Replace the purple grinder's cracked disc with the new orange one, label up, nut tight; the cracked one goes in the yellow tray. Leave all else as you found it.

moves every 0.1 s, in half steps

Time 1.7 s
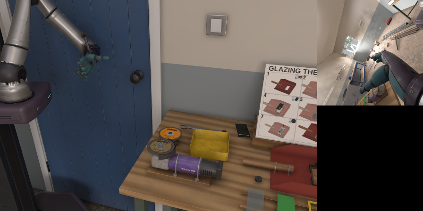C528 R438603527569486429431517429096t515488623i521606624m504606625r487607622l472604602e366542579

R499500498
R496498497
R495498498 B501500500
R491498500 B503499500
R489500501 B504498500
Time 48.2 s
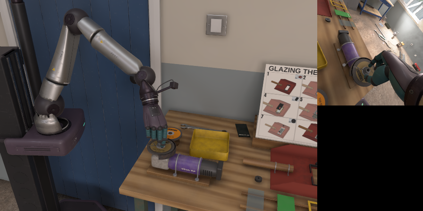C528 R502656469501600501522501402016t515525624i515568626m506543574r491540566l479539559e423563535

R500496500498650501500
R498498501498652501500
R498502501500652500500t500502500i500498500
R498502501501652502500t501506499i501493498m500500499r499501499l500500499
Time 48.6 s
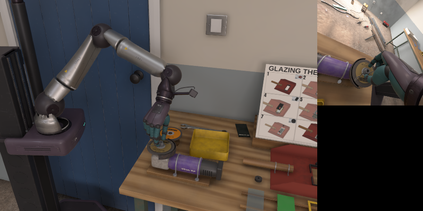C528 R502655469502600499440500420014t515526624i515567626m506543574r491540566l479539559e444580545

R498504501504646503500t500505500i500494500m500500501r499500501l500499500
R498504501504630503500m500500501r500500501
R497504499504602503500t499502501i499503501
R497504499503564501500t500503501
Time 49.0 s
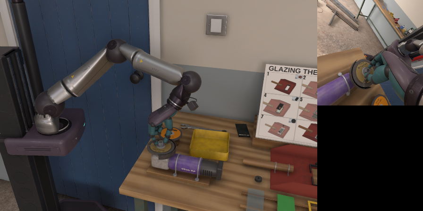C528 R502656469500600498402500478008t515531625i515564626m506543575r490540566l478539559e459593535

Rt500504500
Rt500506500
R496500500503494501500t500505499i500494499m500500499
R496502500503468501500t501509497i501490497m500500497r500500498l501501498
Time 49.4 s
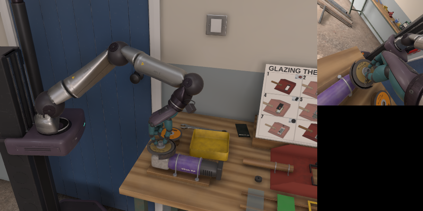C528 R502656469500600499401500484005t515533625i515562625m506543574r490540566l478539559e461594532

R496500500502436499500t501512495i502487496r500500497l501501497
R497500499500400500500i501491497m500500497r500500497
R497498499500376500500t500512496m500500497r500500497l501500497
R497498499498360501500i501491498m500500497r500500497
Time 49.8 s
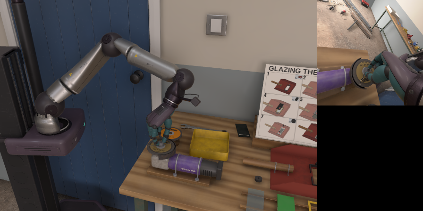C528 R502656469501600500424501435004t516533624i516561625m506544570r490540562l479539556e454588540

R497498499498354501500m500500497r500500497l500500498
R497498499498354501500m500500497r500500497l500500498
R497498499498354501500
R497500499498354501500m500500497r500501497l500501498
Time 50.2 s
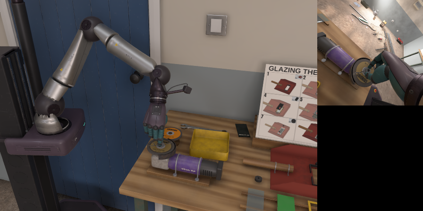C528 R502656469500600501495501400004t516533624i516560625m506544567r491540559l479540553e435573544

R498500501500358500500
R498500501499374498500m500500497
R498500501499390498500m500501498r499501499l500501499
R496500502499402498500
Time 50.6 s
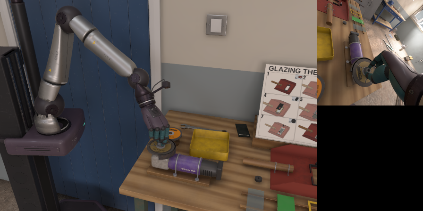C528 R502656469499600501561501421004t516534624i515561625m506544564r490541557l478541552e418560529

R496500502499412498500
R496498502499420498500i502490496m500500499r500502499
R498498501499426498500
R498498501499428498500
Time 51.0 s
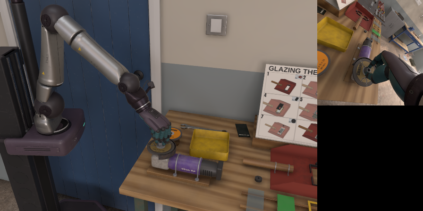C528 R502656469499600500590501456004t515534624i516562625m507545563r490543556l478541551e411556514

R498498501500424500500t500510497
R498498501500422500500
R498498501502418499500
R498498501501408497500
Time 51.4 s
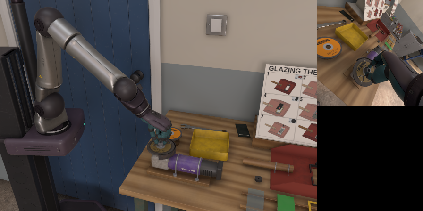C528 R502656469498600500600502498004t515535624i516562625m507545563r490543556l478541551e409556503

R498498501501388497500
R498498501502370499500
R498498501502360499500e565544412
R498498501502356499500
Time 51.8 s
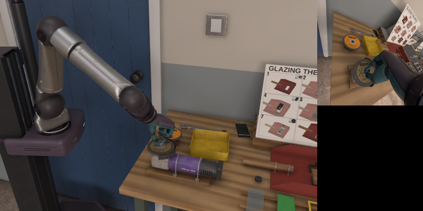C528 R502656469499600499576501565004t515534624i516561625m507545563r490543556l478541551e416561490

R496498502502356499500
R496498502503356501500
R496498502501356502500
R496498502501364502500
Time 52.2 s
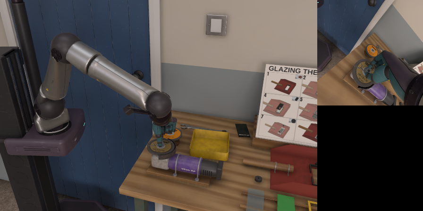C528 R502656469500600500504500600004t515533624i516561624m507545563r490543556l478541551e429571478

R496498502499382503500
R496498502499410503500
R496498502499446503500
hold
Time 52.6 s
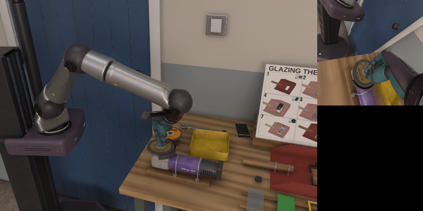C528 R502656469500600500457500590004t514533624i516561624m507545563r490543556l478541551e438579475

hold
hold
Rt503511497
hold
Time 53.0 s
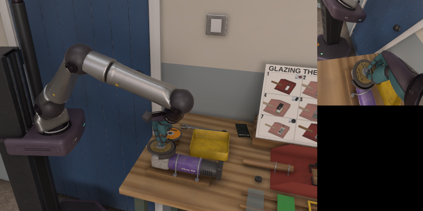C528 R502656469500600500455500589004t514533624i516561624m507545563r490543556l478541551e439580475

R498492501
R498484501
R497470499499506498500
R495460496499512498500
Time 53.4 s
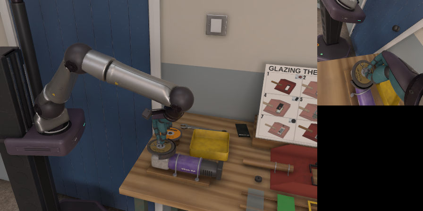C528 R502653469500600500456500590004t515533624i516561624m507545563r490543556l478541551e438579475

R495460487500530500500
R495470478500550500500
R493484470500566500500
R492492466500576500500
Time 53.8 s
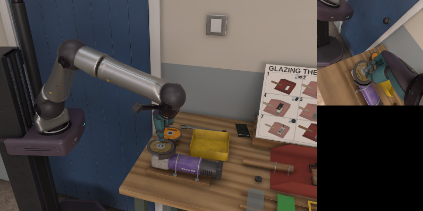C528 R501648465500600500483500599004t515533624i516561624m507545563r490543556l478541551e434576475

R491496464500580500500
R492498463500582500500
R492498463500580500500
R491498464499580498500
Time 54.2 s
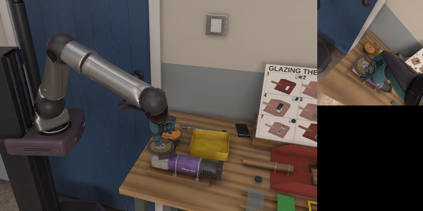C528 R501648460499600500523500597004t515533624i516561624m507545563r490543556l478541551e426571475

R491498464499580498500e459466530
R491498464499582498500
R492498463499582498500
R492498463499580498500
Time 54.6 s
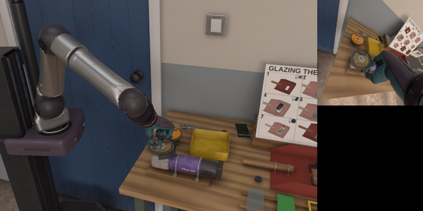C528 R499648453499600500569500572004t515533624i516561624m507545563r490543556l478541551e419566481

R491500464500580500500
R491502464500580500500
R492506466500580500500t503511497
R492512466499580498500
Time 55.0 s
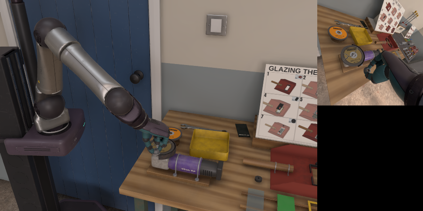C528 R498649447499600501594500534004t516533624i516561624m507545563r490543556l478541551e414562487

R491520469497572499500
R492532472497562499500
R494560480497544499500
R496592488500528500500
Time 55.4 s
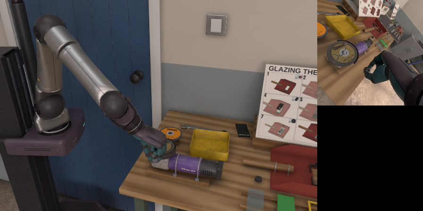C528 R498656443500600500600500501004t517533624i516561624m507545563r490543556l478541551e413560491

R497618495500514500500
R496626497
R497608499
R496582500
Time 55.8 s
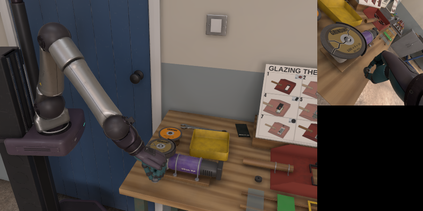C528 R498676442499600501600501497004t517533624i516561624m507545563r490543556l478541551e418565482

R498556501
R499538503t500509498i501492498
R498524501t500503499i500497499
Rt500499500i500501500
